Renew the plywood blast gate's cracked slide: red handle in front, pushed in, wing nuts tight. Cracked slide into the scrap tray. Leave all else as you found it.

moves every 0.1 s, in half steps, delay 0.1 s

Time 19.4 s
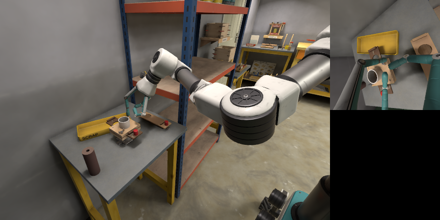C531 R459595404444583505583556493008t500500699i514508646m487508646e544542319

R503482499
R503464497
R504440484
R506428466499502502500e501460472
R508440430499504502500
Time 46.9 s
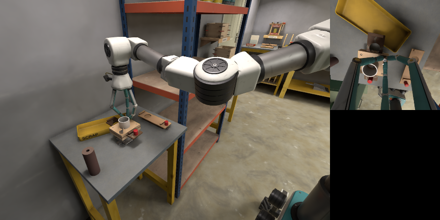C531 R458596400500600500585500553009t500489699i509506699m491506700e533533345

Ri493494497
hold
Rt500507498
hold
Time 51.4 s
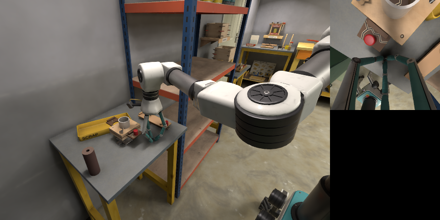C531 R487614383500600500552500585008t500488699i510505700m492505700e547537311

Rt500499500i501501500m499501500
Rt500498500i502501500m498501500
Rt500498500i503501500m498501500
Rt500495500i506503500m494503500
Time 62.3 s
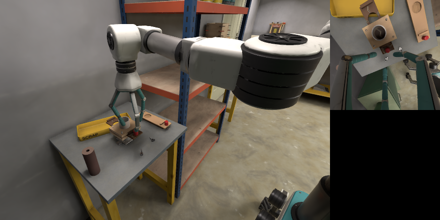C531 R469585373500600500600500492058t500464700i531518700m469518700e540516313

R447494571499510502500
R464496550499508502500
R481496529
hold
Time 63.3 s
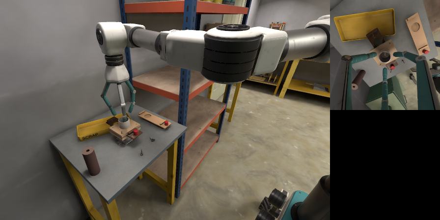C531 R457585388500600500599500484058t500464700i531518700m469518700e533514331

R503522499
R503534499
R503538499
R504536500
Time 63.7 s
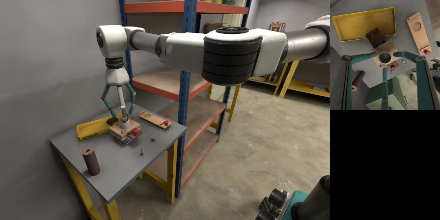C531 R457588387500600500599500484058t500464700i531518700m469518700e533516332

R504530500
R504518502
hold
hold
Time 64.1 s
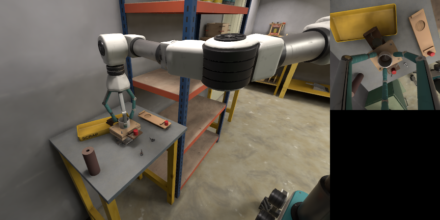C531 R457593388500600500599500484058t500464700i531518700m469518700e533518332

Rt500503500i497498500m502499500
R503498499t500506500i495497500m504498500
Rm504498500
Rt500506500i495497500m504497500
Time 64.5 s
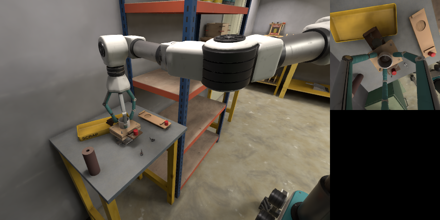C531 R457594388500600500599500484053t500467700i528516700m471517700e533518332

Rt500506500i495497500m504497500
Rt500506500i495497500m504497500
Rt500501500i499500500m505498500
Rt500505498i494497498m505497498
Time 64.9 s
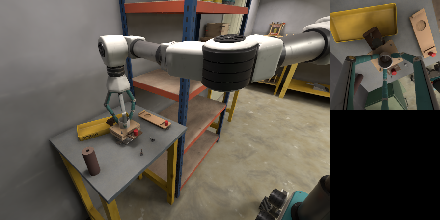C531 R457594388500600500599500484043t500473700i524514700m476514700e533518332

Rt500511497i486492496m513493496
Rt500514496i483490495m515492495
Rt500514496i482489494m517490495
Rt500512497i484491495m515491496
Rt500511497
Rt500513496i482490494m517490494
Rt500515496i480488493m519489494
Rt500516495i478487492m522488493
hold
R504494500
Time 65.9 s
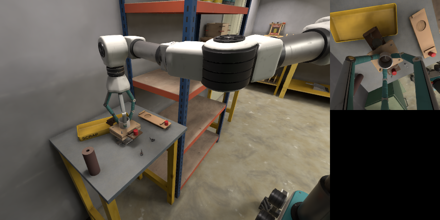C531 R457594388500600500599500484039t500476699i523513699m476513699e533518332

R504486500
R504476500
R504466500
R503460497
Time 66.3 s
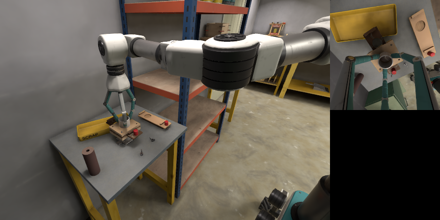C531 R457592388500600500599500484039t500476699i523513699m477514699e533517332

R503452493
R504448480500504500500e501488498
R505458446500510500500e508492475
R507474410500518500500
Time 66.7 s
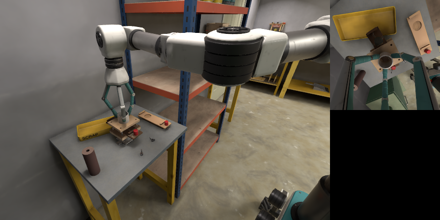C531 R457585385500600500598500483039t500476699i523513699m476514699e533515329

R509488380500524500500
R509494365500528500500
R508498360500530500500
R509510365500528500500
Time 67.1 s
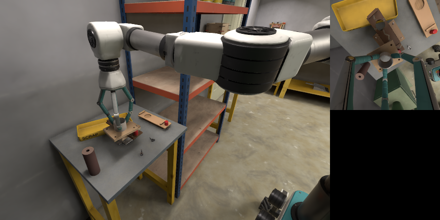C531 R458584368500600500596500471039t500476699i523513699m476514699e537514320

R508546397500522500500
R506584433
R505604467
R503602488
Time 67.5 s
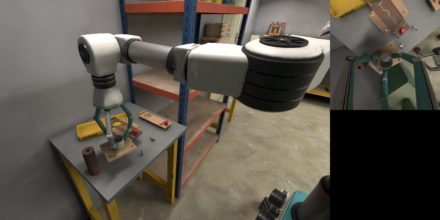C531 R459592352500600500592500460039t500476699i523513699m476514699e542517310

R504580495t500515496i477488492
R504556500
R504538500
R504526502
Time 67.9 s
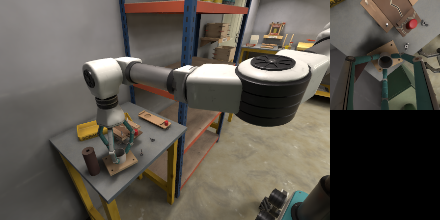C531 R459605351500600500592500460039t500476699i522514699m476513699e543524311

R504516502
hold
R503500499
hold
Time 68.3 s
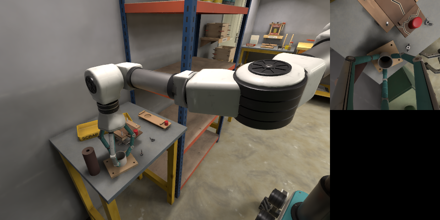C531 R459608351500600500592500460039t500476699i522514699m476513699e543526312

hold
Rt500507499i489493497m512494497
Rt500501500i500500501m500500501
Rt500499500i501501500m499501500
Rt500499500i501501500m499501500
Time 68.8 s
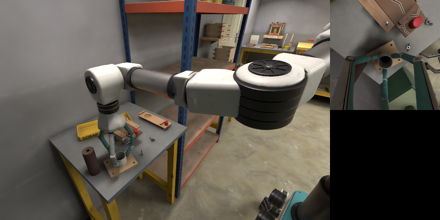C531 R459608351500600500592500460041t500475699i523514700m476514700e543526312

Rt500498499i501501499m499501499
Rt500498500i502501500m498501500
Rt500492500i506503500m494503500
Rm495503500
Rt500494501m497502500
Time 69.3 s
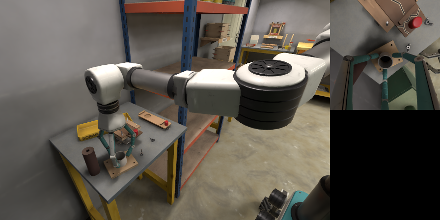C531 R459608351500600500592500460053t500468699i528517700m471517700e543526312

hold
R504488500t500499500i501500500
R504474500
R503448499t500506500i495497500m505497500
R503420499t500512500i490494500m510494500
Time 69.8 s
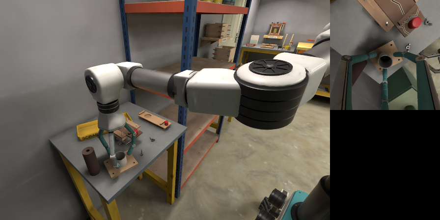C531 R459607351500600500592500460058t500465699i531518700m469518700e543526311

R509402510504502502500t500512500i489494500m510494500
R519394527508502508500t500502499i497498499m503498499
R535412551515504515500t500507498i490494497m510495497
R551444580525506523500t500500501i499499500m501500500
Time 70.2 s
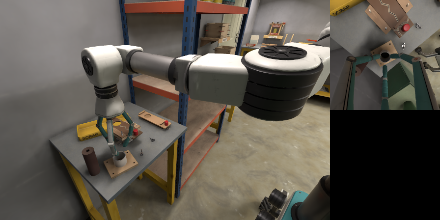C531 R459594353498600501591502460035t500476699i521512700m479512699e544520309

R560474595530508528500t500506499i492495498m507496498
R563492598532508528500t500499501i502501502m498501502
R553496585528506527500t500504499i496498499m504497499
R542500565522504520500t500498501i504502502m497501502
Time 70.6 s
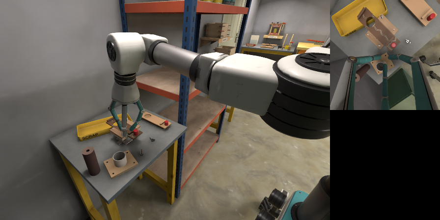C531 R466588367485598515588520458024t500480698i515509698m484509698e551523299

R530500543514504512500
Rt500498501
Ri501501500m499501500
R505498504
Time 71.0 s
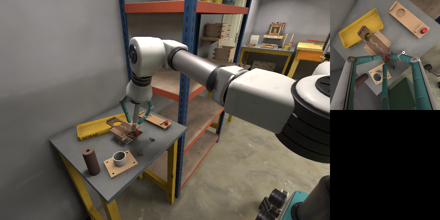C531 R471588376477594524585532458030t500478699i518510700m482510700e556528295

hold
hold
hold
R502510501
R504524502
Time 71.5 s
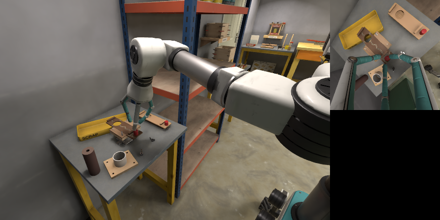C531 R471588376477594525585532458030t500479700i518511700m481511699e556528295

R504538502
R504542502
R502540501502498501500
R503534499
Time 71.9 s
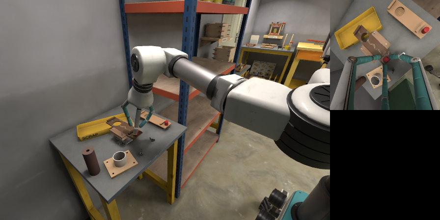C531 R471595377477594525585532458030t500479700i518511700m481511699e557532296

R503522499
hold
hold
Rt500503500i498498500m502499500
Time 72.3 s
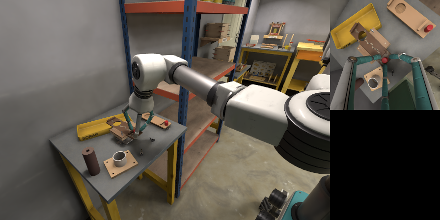C531 R471598377477594526585532459030t500479700i518511700m481511699e557534296

Rt500505500i496497500m504498500
Rt500505500i496497500
Rt500505500i495498500m504498500
Rt500505500i495498500m504498500
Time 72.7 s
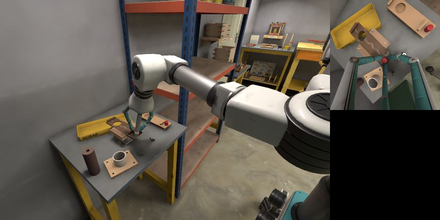C531 R471598377477594526585532459021t500484700i515508700m485509699e557534296

Rt500505500i495498500m504498500
Rt500500499i499499500m499500500
Rt500507498i492495497m508495497
Rt500513495i485491493m516490493
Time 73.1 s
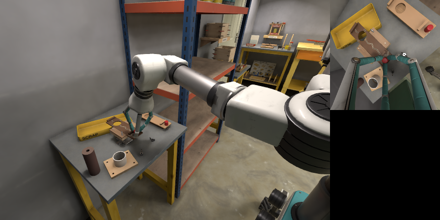C531 R471598377477594525585532459017t500486700i512507700m486508700e557534296

Rt500518493i479488490m522487490
Rm521488491
Rt500516494
Rt500515495m521487491
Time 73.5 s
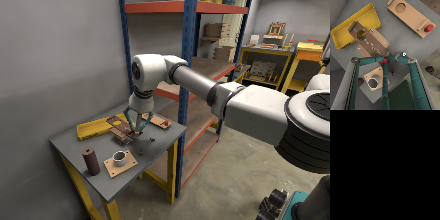C531 R471598377477594525585532459013t500488699i511507699m487508699e557534296

hold
hold
R503488499
R503476499
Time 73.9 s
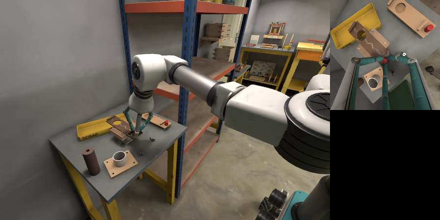C531 R471598377477594525585532459013t500488699i511506699m487508699e557534296

R503458499
R501444503
R497428512500490500500
R487420527500478500500
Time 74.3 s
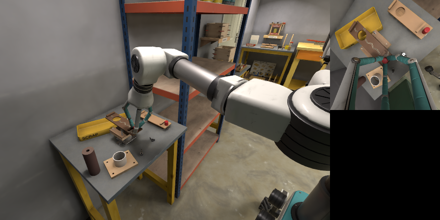C531 R471592377477594525585532459013t500488699i510506699m487508699e557532296

R472434551500458500500
R460462574500440500500
R449482591499426502500
R444492598499420502500
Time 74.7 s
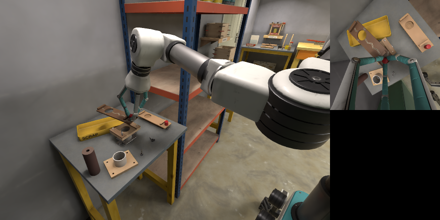C531 R466583384472594519593532480013t500488699i510506699m487508699e551527301

R443494600499418502500
R442494602499418502500
R442496602499416502500
R441498599499418502500
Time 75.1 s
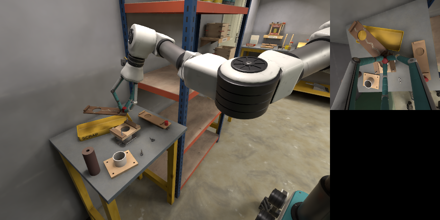C531 R456583399467594505593531521013t500488699i510506699m487508699e539527321

R445514594501422503500
R453534582501432503500
R470560557500452504500
R483578530
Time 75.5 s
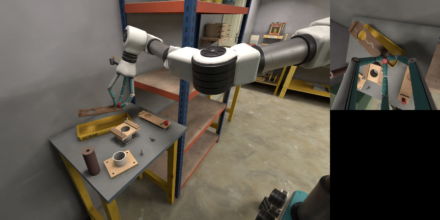C531 R447587413468594491576531557013t500488699i510506699m487508699e531526346

R496574509
R502556501
R504532500500500500500
R504514500t500515495i479489491m521488491
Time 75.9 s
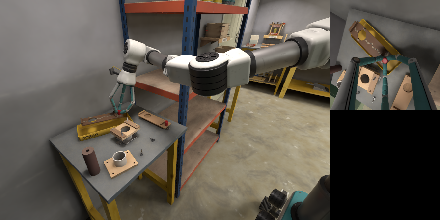C531 R445599415468594488571532562013t500488699i510506699m487508699e532532354

R504504500500500500500
hold
hold
R503496499
R503498499
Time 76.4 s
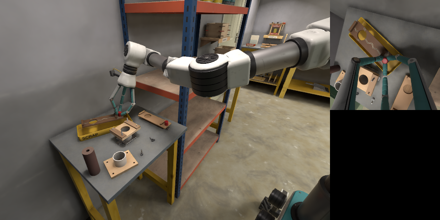C531 R445600415468594488571532562013t500488699i510507699m487508699e532532354

R503508499
R503520499
R503532499
R503538499
R504536500
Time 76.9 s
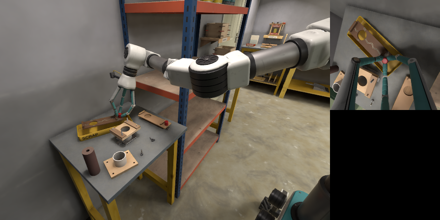C531 R445603415468594488571532562013t500488699i510507699m487508699e532533355

R504530500
R504524500
R503518499
hold
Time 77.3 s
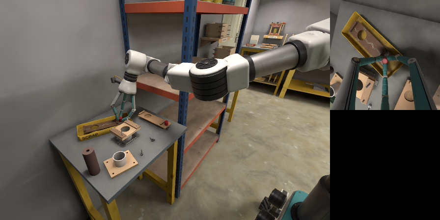C531 R445608415468594488571532562013t500488699i510507699m487508699e533536355

R504504500
hold
R504498500
hold
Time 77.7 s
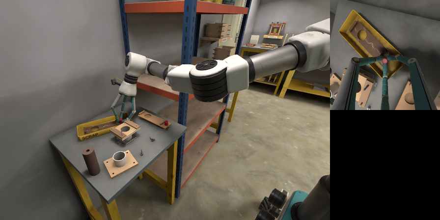C531 R445610415468594488571532562013t500488699i510507699m487508699e533537356

hold
Rt500507498i489495496m511494496
Rt500501500i500500501m500500501
Rt500499500i501500500m499500500
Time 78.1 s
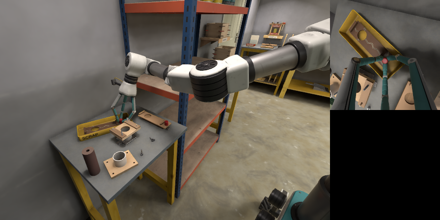C531 R445610415468594488571532562014t500488699i510507699m487508699e533537356

Rt500499500i501501500m499501500
Rt500498499i501501499m499501499
Rt500498499i502501499m498501499
Rt500497500i503502500m497502500
Rt500497500i504502500m498501500
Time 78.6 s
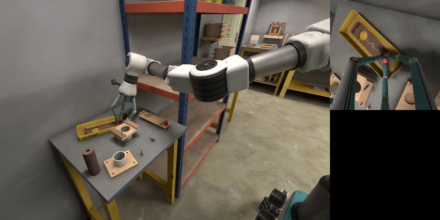C531 R445610415468594488571532562020t500484699i513508699m484509699e533537356

Rt500497501
hold
R503488499
R503472499t500499500m500500501
R503444499t500498500i502500501m499500501
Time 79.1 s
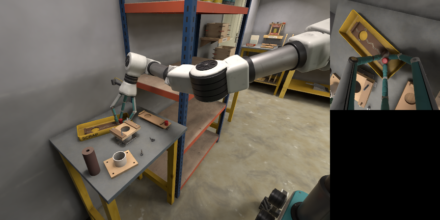C531 R445610415468594488571532562026t500481700i517510699m483510699e533537356

R503416499
R517396496502504501500m499500500
R540390493504510500500
R572406484507518499500
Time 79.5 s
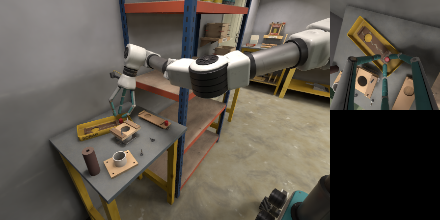C531 R445600415467594489572532562029t500479700i518510700m482510700e532532354

R602436478512526498500
R626466473514532497500
R640484470515534495500
R647492470515536495500
